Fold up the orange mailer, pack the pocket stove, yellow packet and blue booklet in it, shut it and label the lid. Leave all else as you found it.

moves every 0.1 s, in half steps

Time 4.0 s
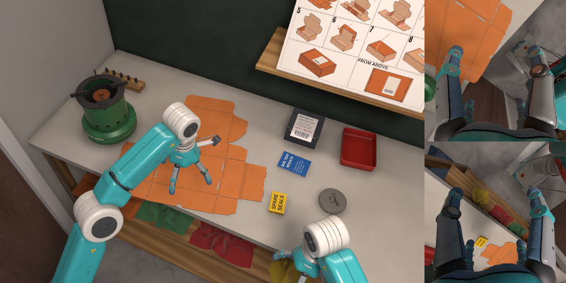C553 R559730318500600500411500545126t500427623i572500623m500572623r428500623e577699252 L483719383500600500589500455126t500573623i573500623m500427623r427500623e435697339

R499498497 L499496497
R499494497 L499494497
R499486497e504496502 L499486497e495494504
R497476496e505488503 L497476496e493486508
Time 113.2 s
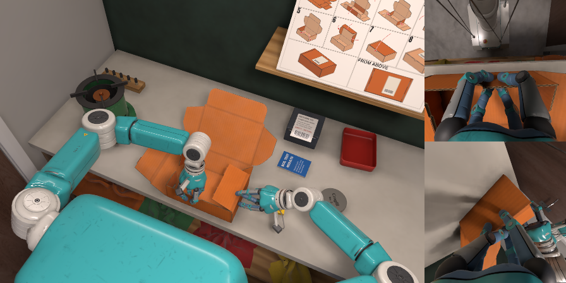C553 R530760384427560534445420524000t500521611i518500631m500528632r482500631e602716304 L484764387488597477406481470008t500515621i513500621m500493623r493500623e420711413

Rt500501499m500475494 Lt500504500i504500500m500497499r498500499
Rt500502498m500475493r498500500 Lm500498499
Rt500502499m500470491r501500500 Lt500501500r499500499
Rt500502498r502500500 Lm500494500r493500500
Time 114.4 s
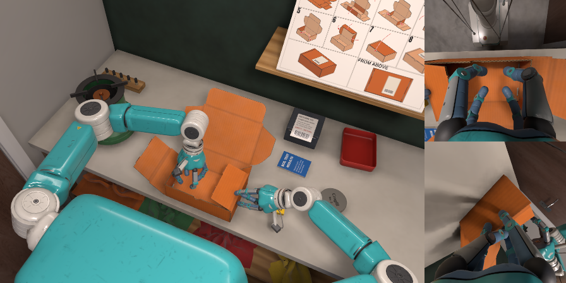C553 R529760385427560533445420524000t500521611i517500631m500528632r482500631e602716305 L483750398490597478407483469041t500527623i527500623m500473623r472500623e417702415

L490488597505498498500
L490488597507498499500
L490490597508498498500
L489494596507496495500
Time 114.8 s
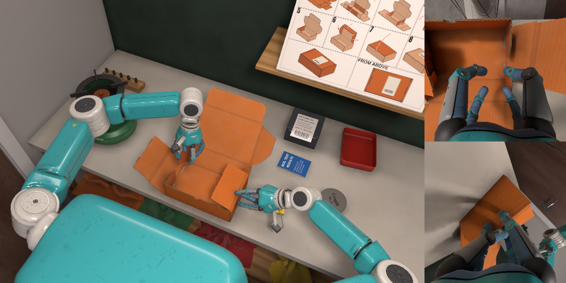C553 R529760385427560533445420524000t500521611i517500631m500528632r482500631e602716305 L481748419492598482407486467041t500527623i527500623m500473623r472500623e415699416

Rm500470491 L491506575506496497500
L495522538
L497532510e500508500
L496534498
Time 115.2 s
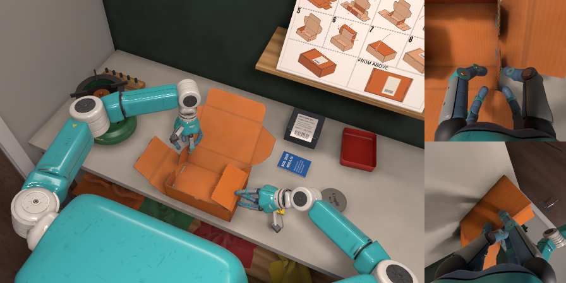C553 R529760385427560533445420524000t500521611i517500631m500528632r482500631e602716305 L480752429493599485407488465041t500527623i527500623m500473623r472500623e414700416

L496534495
L497536494
L498526495
hold
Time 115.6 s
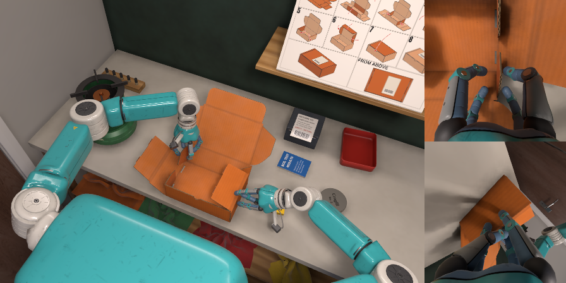C553 R529760385427560533445420524000t500521611i517500631m500528632r482500631e602716305 L479760428493599485407488465041t500527623i527500623m500473623r472500623e413704416

L500500500
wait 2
Rm500469490
hold
L500496500
hold
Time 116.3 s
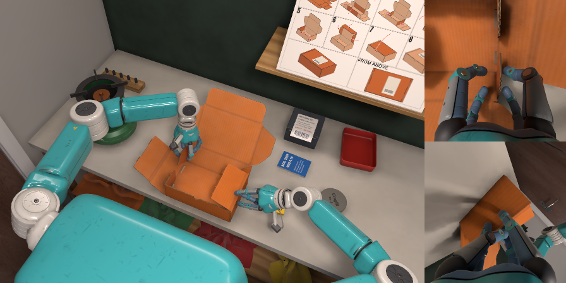C553 R529760385427560533445420524000t500521611i517500631m500528632r482500631e602716305 L479760428493599485407488465041t500527623i527500623m500473623r472500623e413704416

hold
hold
Lt500494500i496500500m500505500r505500500
hold
Lt500494500i496500500m500505500
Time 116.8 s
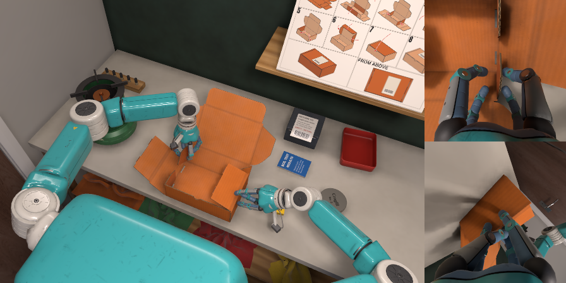C553 R529760385427560533445420524000t500521611i517500631m500528632r482500631e602716305 L479760428493599485407489465034t500523623i525500623m500475623r475500623e413704416

Lt500494500i496500500m500506500r505500500
Lt500494500i496500500m500505500r505500500
Lt500494500i496500500m500506500r505500500
Lt500494500i496500500m500506500r505500500
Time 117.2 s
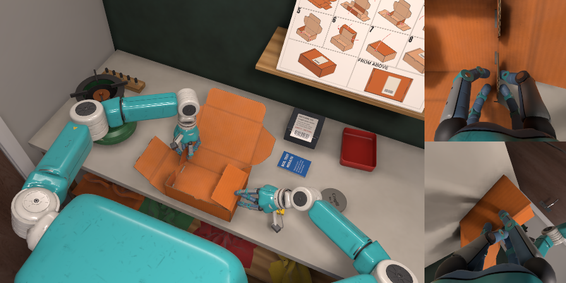C553 R529760385427560533445420524000t500521611i517500631m500528632r482500631e602716305 L479760428493599485407488465022t500517624i521500623m500481623r480500623e413704416

Lt500494500i496500500m500506500r505500500
Lt500494499i496500500m500506499r505500500
Lt500494499i495500500m500506499r505500500
Lt500494500i495500500m500506500r505500500
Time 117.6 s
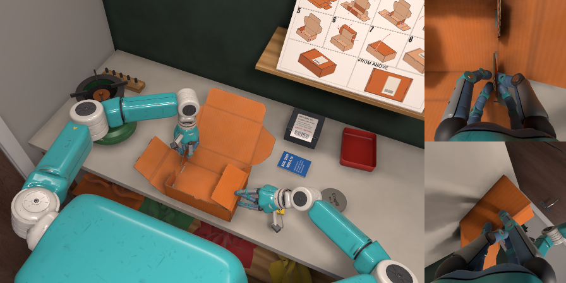C553 R529760385427560533445420524000t500521611i517500631m500528632r482500631e602716305 L479760428493599485407488465008t500510623i516500623m500488623r486500623e413704416

Lt500495500i495500500r505500500
Lt500501500i495500500m500501500r505500500
Lt500501499i497500500m500500499r506500500
Li500500499r506500499
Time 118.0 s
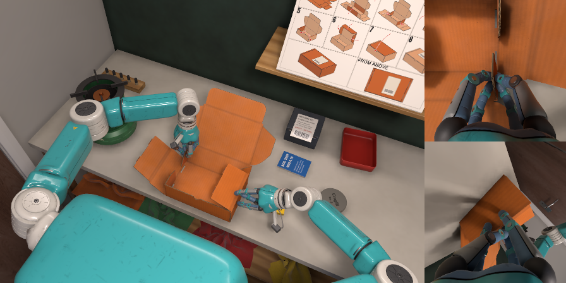C553 R529760385427560533445420524000t500521611i517500631m500528632r482500631e602716305 L479760428493599485407489465006t500509624i513500624m500489624r490500624e413704416

Lt500487493i485500491m500517490r515500490
Lt500477485i471500478m500531477r528500476
Lt500472478i463500467m500538465r536500464
L497498496506500497500i466500469m500536466
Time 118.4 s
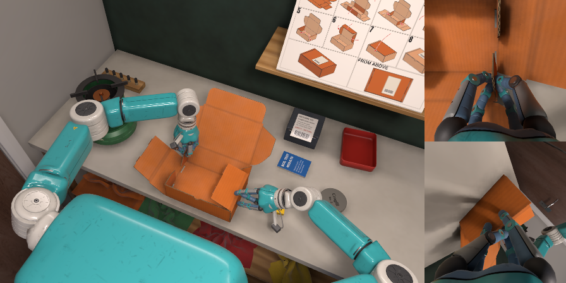C553 R529760385427560533445420524000t500521611i517500631m500528632r482500631e602716305 L479760428493599485407488465000t500506622i509500622m500492622r492500623e413704416

L494500490518502492500i466500470m500535467
L492502485527502488500
L492506482530500487500
L490508481528500486500i467500471r535500467
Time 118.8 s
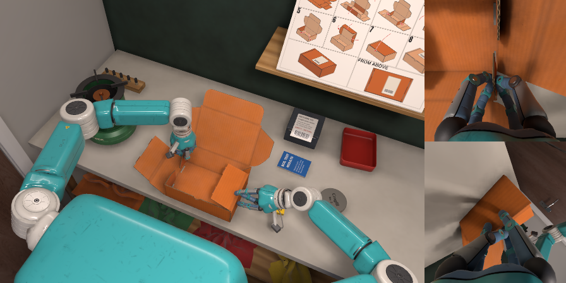C553 R529760385427560533445420524000t500521611i517500631m500528632r482500631e602716305 L478760426501600503407502464000t500505622i509500621m500493622r492500623e405704417

Rr498500500 L491512479527500488500
Rr501500500 L491514479524500490500
L493516480521500491500
Rr500500499 L493520480518500492500
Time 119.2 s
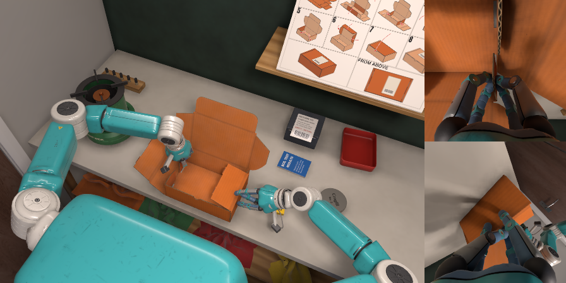C553 R529760385427560533445420524000t500521611i517500631m500528632r482500631e602716305 L476762422510597523408517466000t500505622i509500622m500493622r492500623e399705417

L493524480515502492500
Rr498500500 L495520484512502495500
Rr498500500
hold
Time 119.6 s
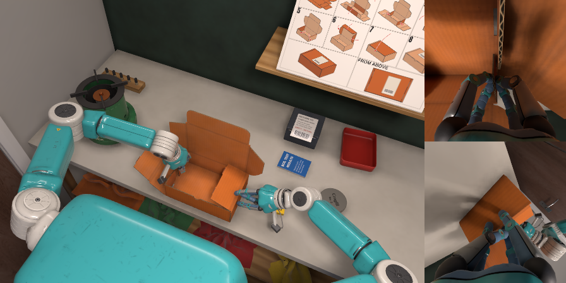C553 R529760385427560534445420524000t500521611i517500631m500527632r485500630e602716305 L475764419514593533409525468000t500505622i509500622m500493622r492500623e397707417

Rm500470490
Rr496500501
Rt500500499 L502498501500500500500t499473478m499535467
Rt500501499m500471490 Lt499473478m499535467
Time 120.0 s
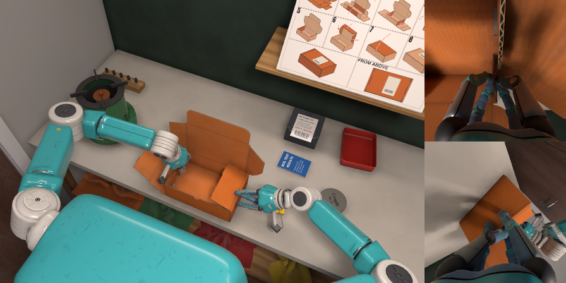C553 R529760385427560533445420524000t500521611i517500631m500527632r485500630e602716305 L475764419515593533409526468000t500505622i509500622m500493622r492500623e397707417

Rt500501499r499500500 Lt499473478m499535467
Rr498500500 Lt499473478m498535467
L500498500500500500500t499473478m498535467
Rr495500501 Lt499473478m498535467
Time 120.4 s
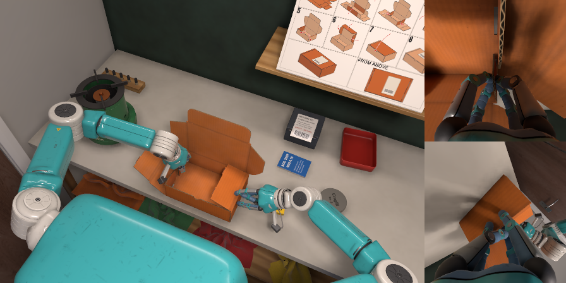C553 R529760385427560533445420524000t500521611i517500631m500527632r486500630e602716305 L475764420515593533409526468000t500505622i509500622m500493622r492500623e396707416

Rt500501499r495500501 Lt499473478m498535467r535500466
Lt499473478m498535467
Rm500471491r495500501
Lt500486490i481500488m500521486r520500486
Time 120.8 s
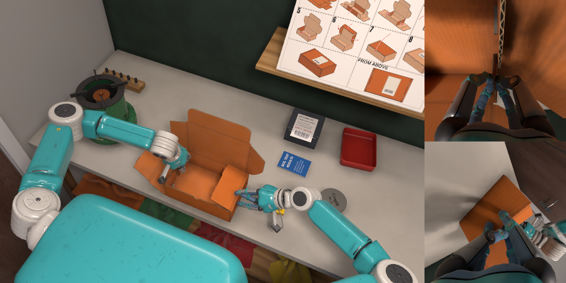C553 R529760385427560533445420524000t500521611i517500631m500527632r485500630e602716305 L475764420515593533409526468000t500505622i509500622m500493622r492500623e396707416

Rt500502499 Lt500501500i499500500m500501500r499500500
Rt500501499m500472492r498500500 Lt500502500i501500500m500499500r497500500
Rr497500500 Lt500503500i503500500m500497500r496500500
Rt500501499m500472492 Lt500503499i503500499m500497499r496500500
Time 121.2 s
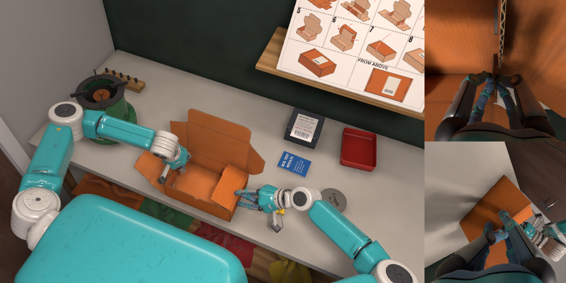C553 R529760385427560533445420524000t500522611i517500631m500528632r485500630e602716305 L475764419515593533409526468005t500509623i511500622m500490623r489500623e397707417

Rm500472492 Lt500509500i508500500m500492500r492500500
Lt500512500i512500500m500488500r490500500
Rm500473492 Lt500509501i508500501m500492501r493500500
Lt500504501i503500501
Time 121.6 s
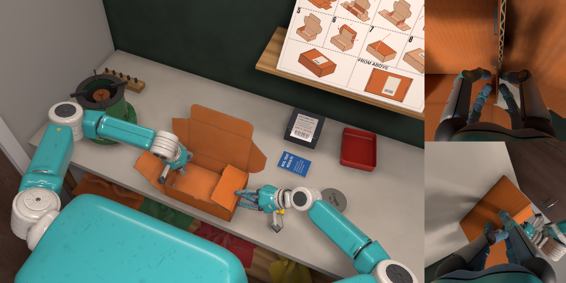C553 R529760385427560533445420524000t500522611i517500631m500528632r485500630e602716305 L475764419515593533409526468025t500520623i520500622m500481622r481500623e397707417

Rm500472493
L498480492495508502500
L494448478487522502500
Rm500474492 L504426468487532500500
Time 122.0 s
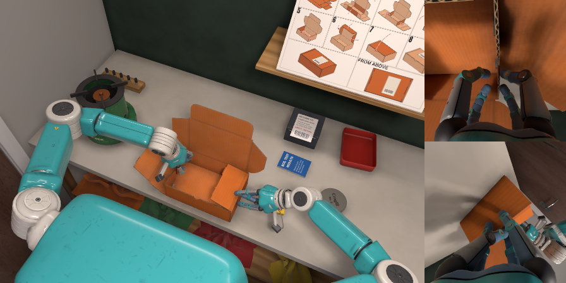C553 R530761385427560533445420524000t500521611i517500631m500529632r485500630e602716305 L474759417516595528406524474027t500520624i520500623m500480623r480500623e395704417

Rm500474493 L526422460488534498500
Rm500476493 L547428455488532498500
Rm500474493 L556432455488532498500
Rt500501499 L562440456488532498500
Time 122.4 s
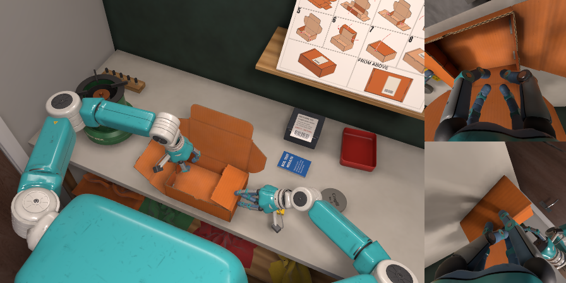C553 R530761385427560533445420524000t500522611i517500631m500529632r485500630e602716305 L483743408523596514403524496027t500520624i520500623m500480623r480500623e401696418

Rt500502498 L572454455488532498500
Rt500501499m500473492 L580468457488532498500
L587480461488532498500
L589486462488532498500
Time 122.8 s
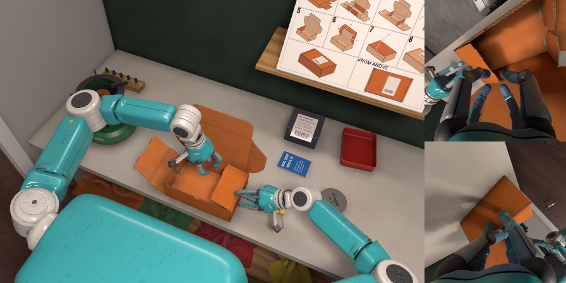C553 R529761385427560533445420524000t500522611i517500631m500528632r485500630e602716305 L500736398526596498405526517027t500520624i520500623m500480623r480500623e417695416

Rt500502499 L590488460489532496500
Rt500501499m500473494 L569490469492524498500
L533496486
hold
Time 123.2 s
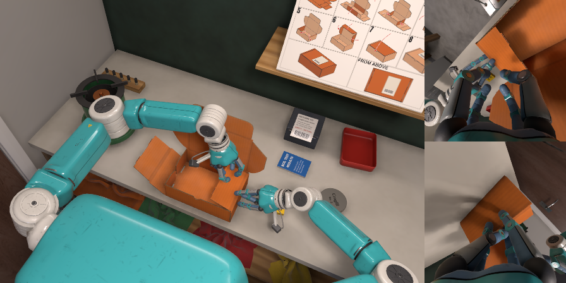C553 R530761385427560533445420524000t500521612i517500631m500530633r485500630e602716305 L515734391526596488409528531027t500520624i520500623m500480623r480500623e431695412

Rm500469490
Rm500468490
Rt500502498m500468489
Rm500468489 Lt500499500
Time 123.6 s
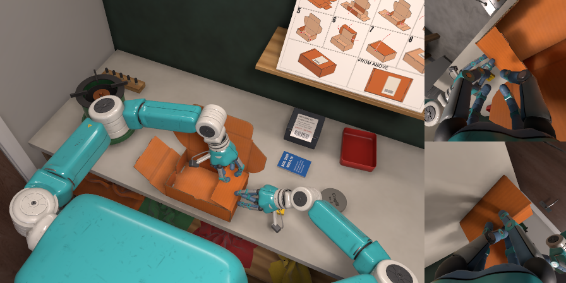C553 R529760385427560533445420524000t500521612i517500631m500527632r485500630e602716305 L514734392526596488409529531027t500520624i520500623m500480623r480500623e431695412

Rt500502498 Lt500493500i499500502m500501502r501500502
Rt500501499m500468489 Lt500479498i498500504m500502504r497500506
Rt500501498 Lt500465491i502500507m500502506r500500507
Rt500501499 Lt500464487i499500505m500502505r504500505
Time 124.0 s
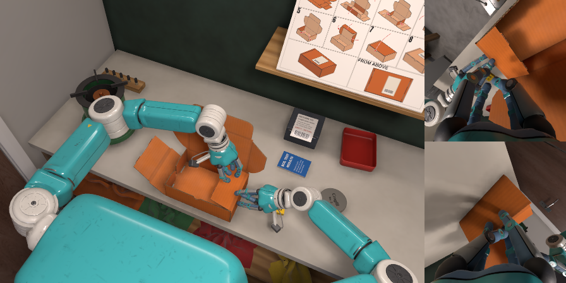C553 R529760385427560533445420524000t500521611i517500631m500527632r485500630e602716305 L514734392526596488409529531001t500494620i522500629m500480629r477500630e431695412

Rt500502498 Lt500476489i497500503m500503503r505500502
Rt500501499 Lm500505500
Lt500496497i496500500m500504500
Rt500501499 Lt500495496i498500500m500505499
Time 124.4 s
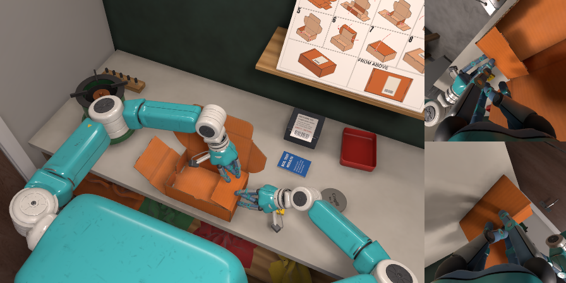C553 R529760385427560533445420524000t500521611i517500631m500527632r485500630e602716305 L514734392526596488409529531000t500482615i518500631m500477631r482500631e431695412

L500504500r501500500
L504530497498502499500t500496497m500503500
L506558497499504497500m500505499e498532499
L494566503498504495500m500504499e479540505
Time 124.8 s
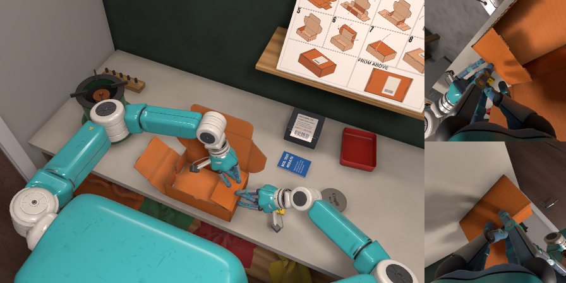C553 R529760385427560533445420524000t500521611i517500631m500527632r485500630e602716305 L515743391527595487410530532000t500482615i518500631m500476632r482500631e430699412

L476560510499506490500t500496496m500506499e458544511
R500514496 L468558517498508487500m500503500e440550513
R498512495i501500500 L470556518498510483500t500495495m500502500e440548510
R497512496 L483558511496512477500t500493493m500506499
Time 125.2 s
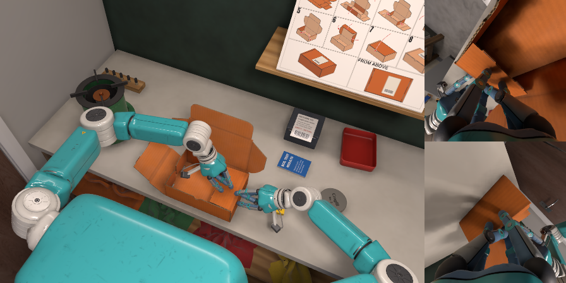C553 R529760385428560533445420524000t500521611i517500631m500527632r485500630e602716305 L509756394537591483417541537000t500483615i518500631m500475632r483500631e420709414

R497508496496502498500 L495560504495516475500t500493494i501500500
R497504496500502504500m500469489r497500500 L504552502499520472500t500492493m500506499
R497500496505500512500t500501499m500470489r497500500 L508544502502522471500t500493494
R497496496507500517500 L510544499503522470500t500493493i500500499m500506498
